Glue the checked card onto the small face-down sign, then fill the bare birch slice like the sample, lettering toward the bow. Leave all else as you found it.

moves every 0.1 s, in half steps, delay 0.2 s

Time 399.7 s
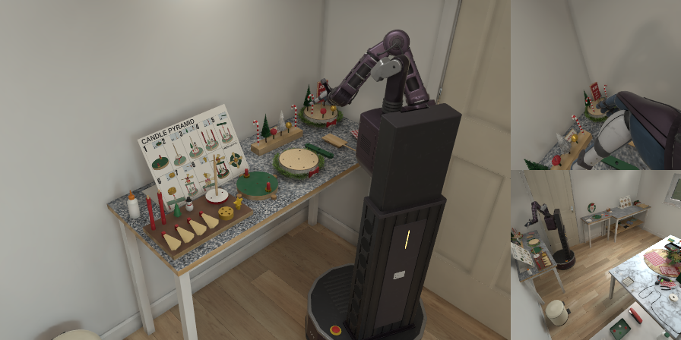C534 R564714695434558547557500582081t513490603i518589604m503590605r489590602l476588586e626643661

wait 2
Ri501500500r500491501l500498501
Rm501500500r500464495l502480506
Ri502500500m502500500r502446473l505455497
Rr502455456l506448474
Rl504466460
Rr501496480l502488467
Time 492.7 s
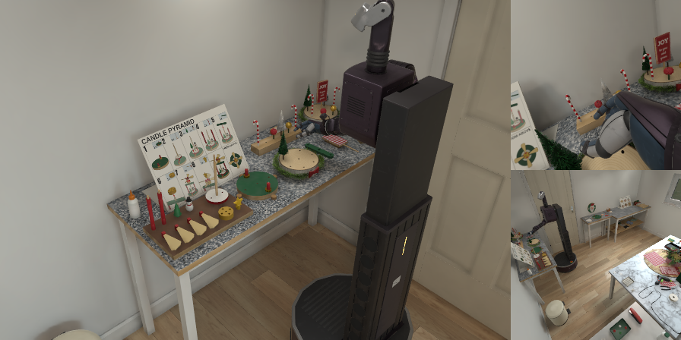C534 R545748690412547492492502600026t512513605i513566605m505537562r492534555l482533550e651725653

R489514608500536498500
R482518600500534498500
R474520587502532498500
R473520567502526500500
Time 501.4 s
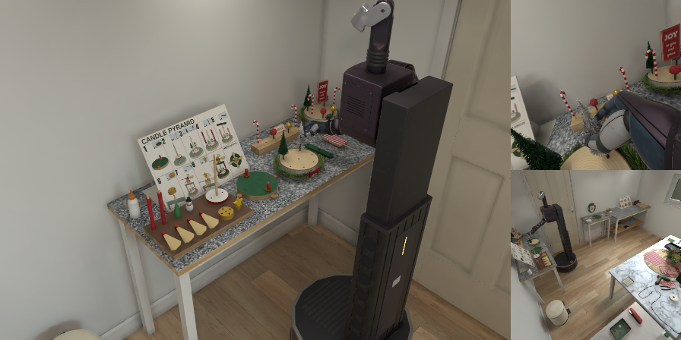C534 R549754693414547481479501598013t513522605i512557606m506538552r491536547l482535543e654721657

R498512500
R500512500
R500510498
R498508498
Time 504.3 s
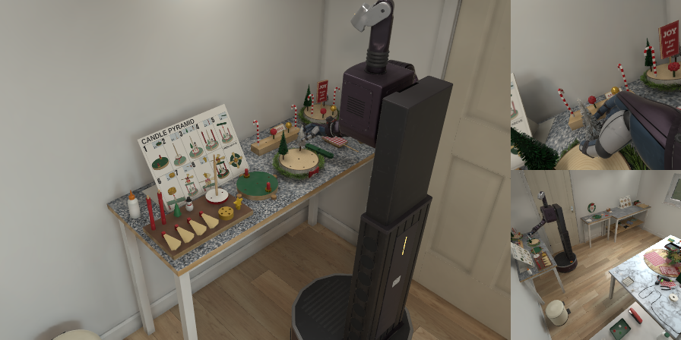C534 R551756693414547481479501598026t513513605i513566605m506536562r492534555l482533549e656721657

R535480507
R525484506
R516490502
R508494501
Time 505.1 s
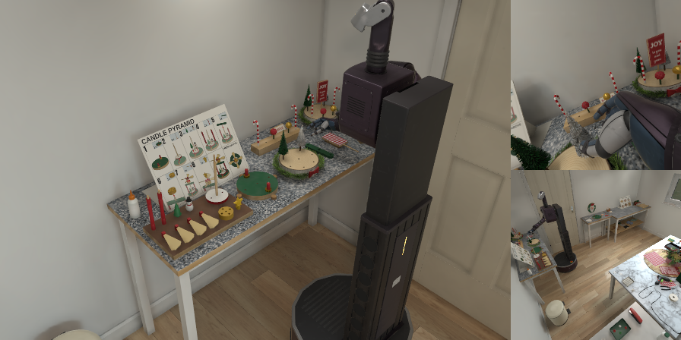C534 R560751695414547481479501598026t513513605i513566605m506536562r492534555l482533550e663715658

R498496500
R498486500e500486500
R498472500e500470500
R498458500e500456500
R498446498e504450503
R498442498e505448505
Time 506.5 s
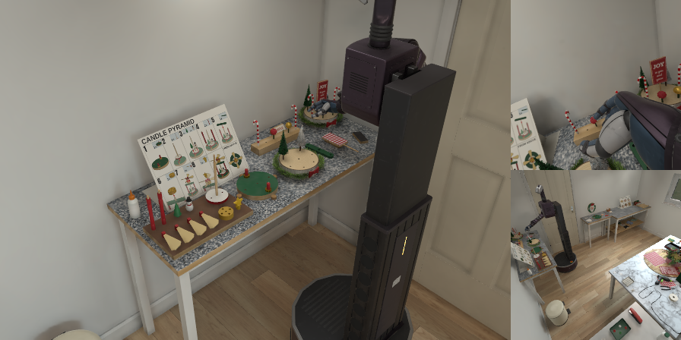C534 R560727695414547481479501598026t513513605i513566605m506536562r492534555l482533550e664692658

R498468500e497462495
Re499478496
hold
hold
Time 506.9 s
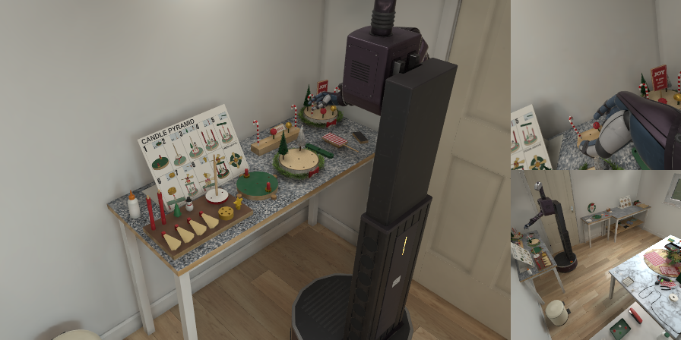C534 R560720695414547481479501598026t513513605i513566605m506536562r492534555l482533550e663685658

hold
hold
hold
B507502500
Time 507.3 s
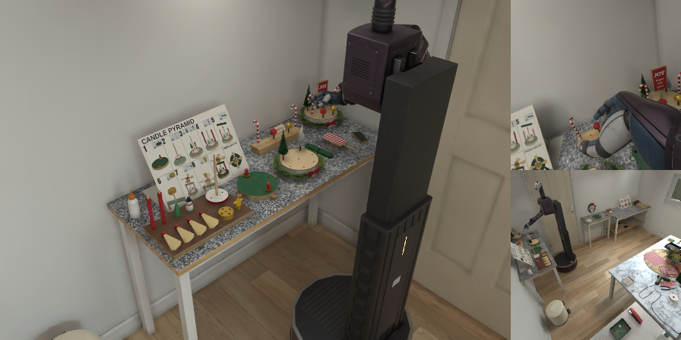C534 R560720695414547481479501598026t513513605i513566605m506536562r492534555l482533550e663685658

B520507501
R494500501500500500500 B535512502
B546516503
B553518503
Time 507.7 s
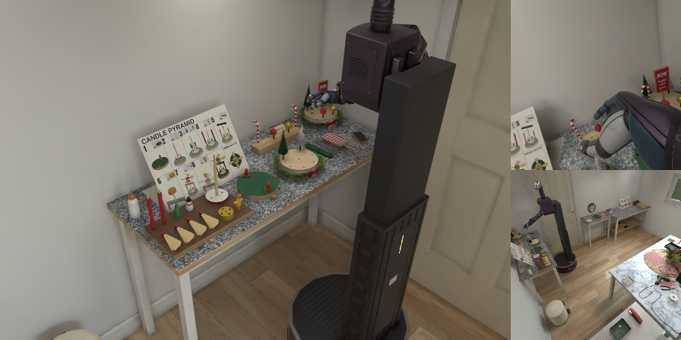C534 R556719697414546481479501598026t513513605i513566605m506536562r492534555l482533550e660685659

B554519503
B549517502
B539514502
B526509501
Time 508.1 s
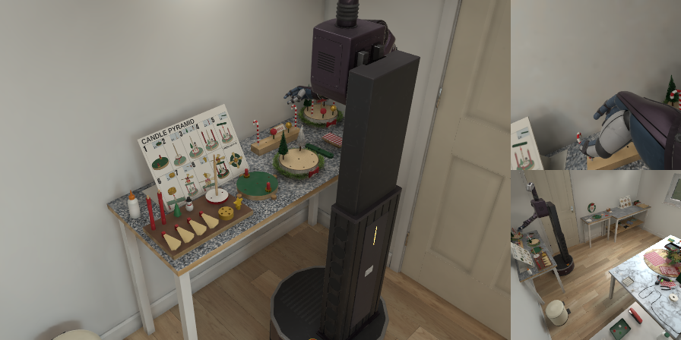C534 R532720709414547480478502598026t513513605i513566605m506536562r492534555l482533550e639685671

hold
hold
hold
hold
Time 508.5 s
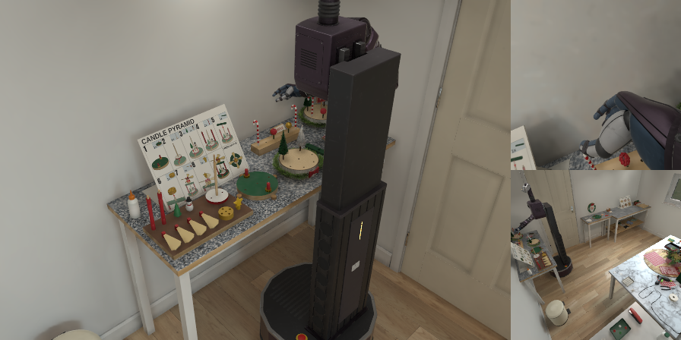C534 R524720714414547480478502597026t513513605i513566605m506536562r492534555l482533550e628684677

hold
hold
hold
hold
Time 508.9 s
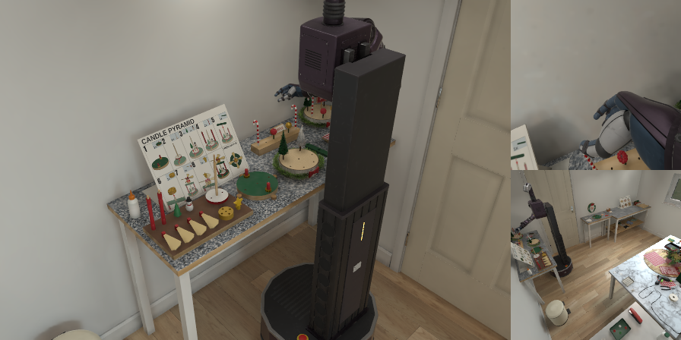C534 R525720713414547480478501597026t513513605i513566605m506536562r492534555l482533550e629685677

hold
R494506501501496496500t500495500i500505500
R485514506503492492500
R474526513504484488500
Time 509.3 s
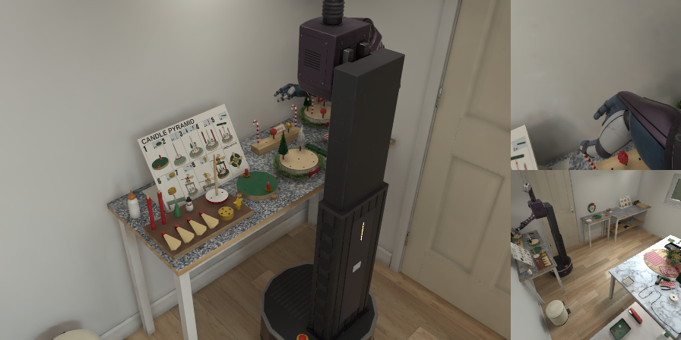C534 R525720713414547480478501597026t513513605i513566605m506536562r492534555l482533550e629685677

R465536517506478483500
R459544521509472479500
R457550518511470477500
R455552516511470475500
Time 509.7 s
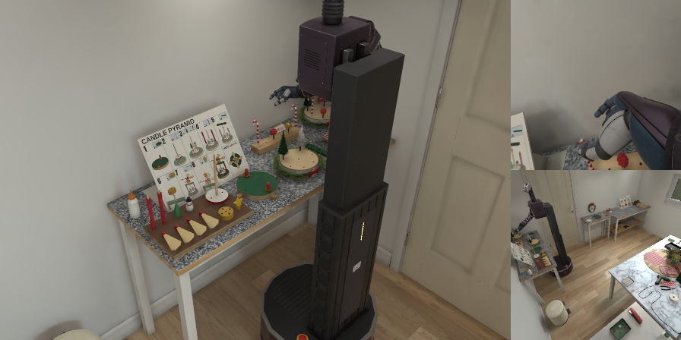C534 R519727716423557470464500593033t513508605i513570605m506536562r492534555l482533550e621680690

R454552510513470476500
R459550504513472478500
R464544499513474482500
R472534496510480485500
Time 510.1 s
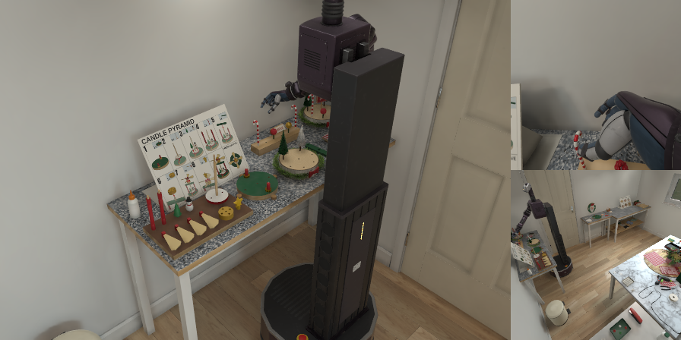C534 R511737718438569462447500585033t513508605i513570605m506536562r492534555l482533550e610676701

R481522493507486491500
R491510493505492495500
hold
hold
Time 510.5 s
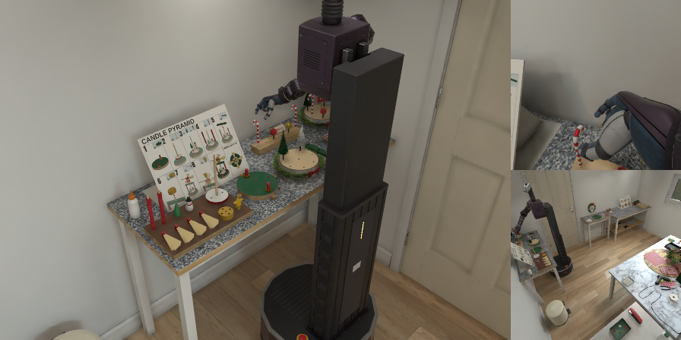C534 R507744718450576459437500577033t513508605i513570605m506536562r492534555l482533550e597673707

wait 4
R501498496
hold
hold
hold
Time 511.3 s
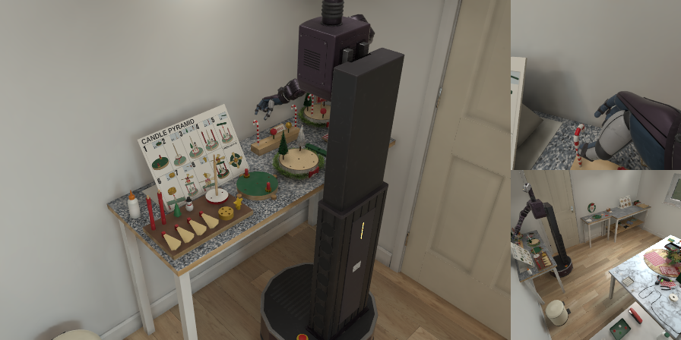C534 R507744718450577459437500577033t513508605i513570605m506536562r492534555l482533550e597673707

R495506495
R491512493
R486520488
R482526487
R480528485
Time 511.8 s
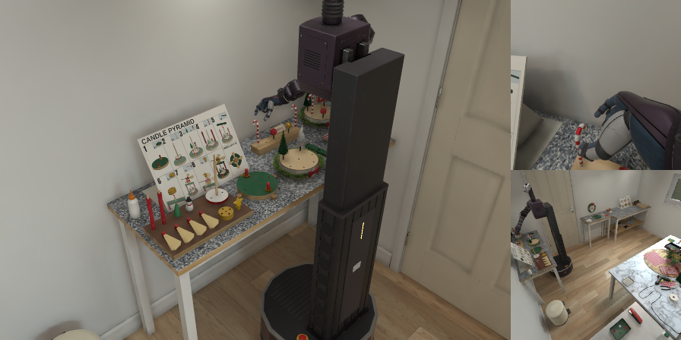C534 R506745717450577459437500577033t513508605i513570605m506536562r492534555l482533550e595674706

R482524485
R487518488
R491512491
hold
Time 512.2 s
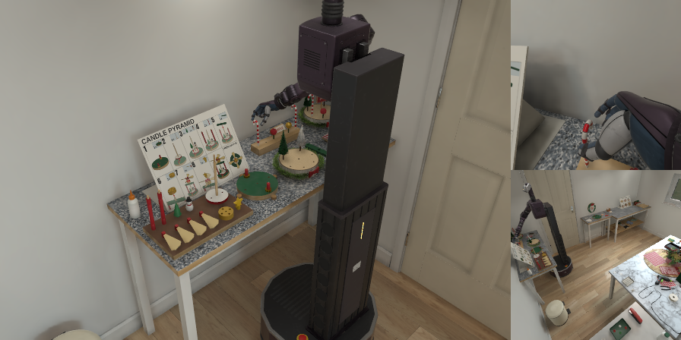C534 R502751715450577459437500577033t513508605i513570605m506536562r492534555l482533550e591679703

hold
hold
Rt500506500i500495500
hold
Ri500495500
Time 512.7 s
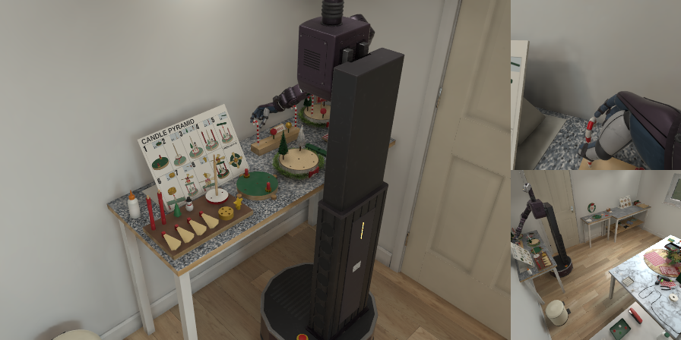C534 R501752714450577459437500577033t513508605i513570605m506536562r492534555l482533550e590679702

Rt500504500i500495500
Rt500504500i500495500
Ri500495500
Rt500504500i500495500
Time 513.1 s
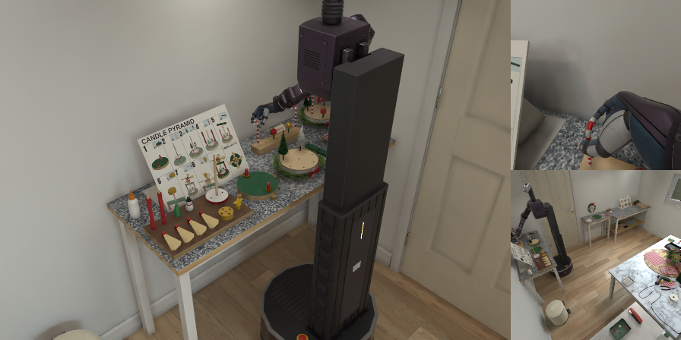C534 R501752714450577459437500577024t513514605i513565605m506536562r492534555l482533550e591679702

Rt500501500i500499500
Rt500504499i500496499
Rt500506499i501494499m500500498r500500498l500500498
Rt500507499i501493499m500500497
Rr500500497
Rm500500497l501500498
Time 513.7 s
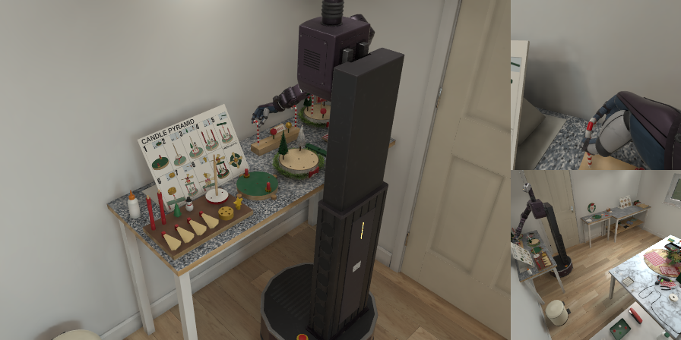C534 R501752714450577459437500577019t513517604i513560605m506536561r492534554l482533549e591679702

Ri500494499m500500497r500500498
Rr500500498l501501498
hold
R500490498
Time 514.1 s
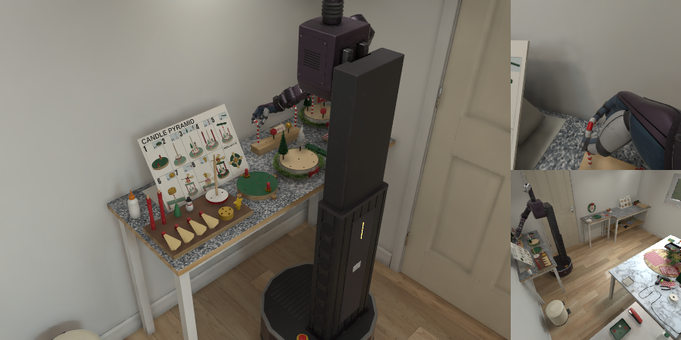C534 R501752714450577459437500577019t513517605i513560605m506536557r492534552l482533546e591679702

R500480498m500501499r500501498l500500499
R499462496
R497448492
R489436478497498504500
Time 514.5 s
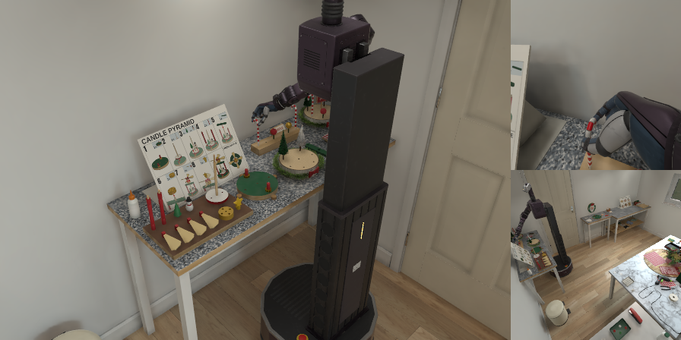C534 R501749714450577459437500577019t513517605i512560605m506537556r492535550l482534545e591678703

R481434463495498507500
R471436444493496509500e509490507
R463438428492494511500e502500500
R459440420490494515500e497512492
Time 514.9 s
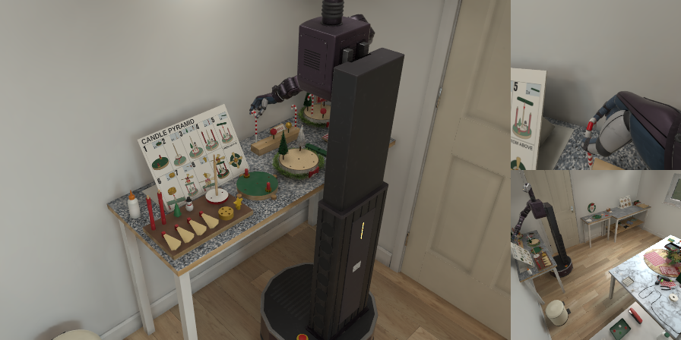C534 R499737709448574457436499577019t513517605i512560605m506537556r492535549l482534545e595674706

R459442416490496517500e497524481
R461440418489498519500
R463436418489500521500
R464432422487504520500
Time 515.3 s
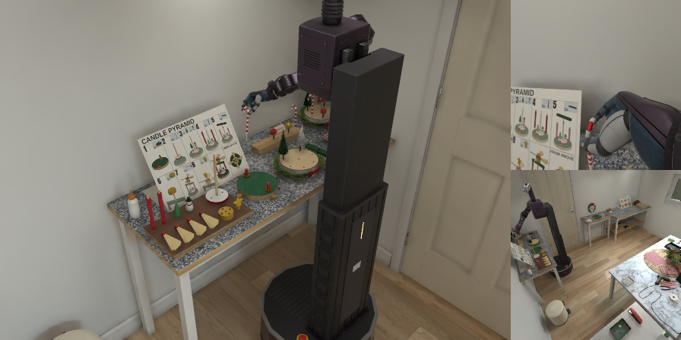C534 R491725694443566451434498575019t513517605i512560605m506537556r492535549l482534545e595676705

R469428429487508522500
R476426440487514522500
R486430452485520522500
R500440470485526518500e510544439
